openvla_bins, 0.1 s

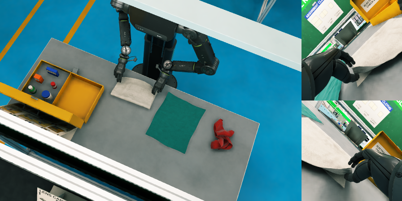R -210 -146 2050, -18 71 68, -24 64 -73, 26, tips 13 20 105, 20 59 105, 5 59 105, -8 34 55, -18 32 50. L 29 -63 2034, -26 67 69, 42 -57 71, 28, tips 13 -19 104, 20 -59 105, 5 -59 105, -8 -34 55, -18 -33 50. Base. Camera 1894, 6 -37 -93

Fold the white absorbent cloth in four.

128 128 128 128 128 128 57 128 129 128 128 127 128 128 127 128 128 128 128 128 128 128 128 128 128 128 128 128 65 128 128 128 128 129 128 128 129 128 128 128 128 128 128 128 128 128 128
